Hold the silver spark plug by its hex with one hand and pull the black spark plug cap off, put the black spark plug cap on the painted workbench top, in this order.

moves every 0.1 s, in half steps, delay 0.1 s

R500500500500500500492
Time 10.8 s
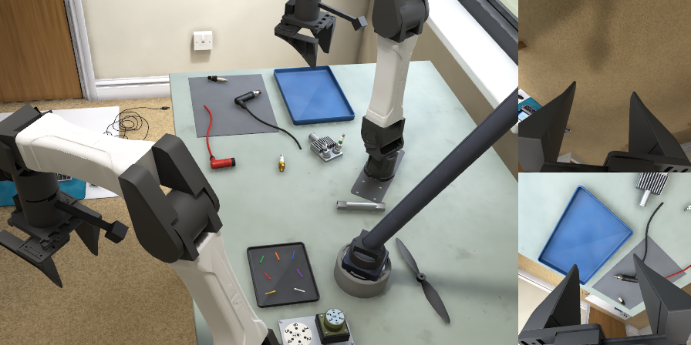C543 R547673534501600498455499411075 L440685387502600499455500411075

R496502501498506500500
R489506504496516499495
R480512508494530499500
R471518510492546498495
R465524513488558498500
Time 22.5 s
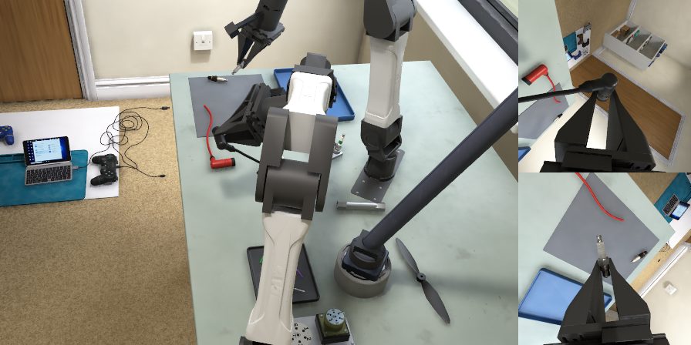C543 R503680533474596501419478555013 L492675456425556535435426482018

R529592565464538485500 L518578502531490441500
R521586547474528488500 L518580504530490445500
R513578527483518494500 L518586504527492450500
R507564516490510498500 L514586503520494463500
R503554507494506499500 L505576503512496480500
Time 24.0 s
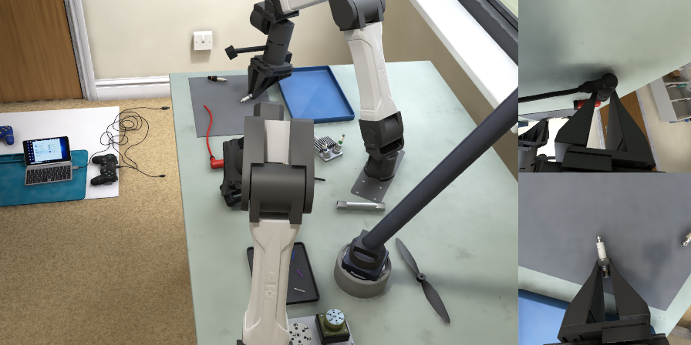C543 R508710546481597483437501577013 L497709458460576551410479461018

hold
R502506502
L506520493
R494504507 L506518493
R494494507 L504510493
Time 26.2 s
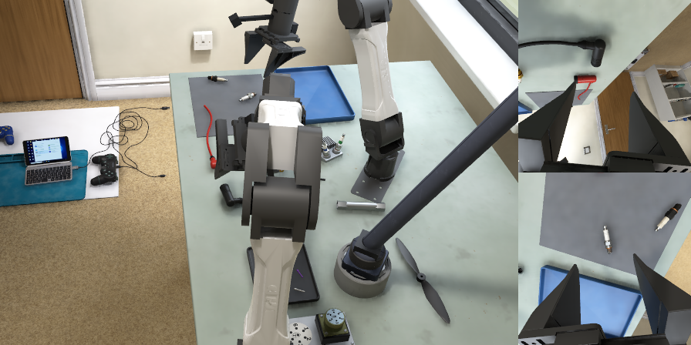C543 R510690547481596482437502578075 L501692452461578548410479461074

done
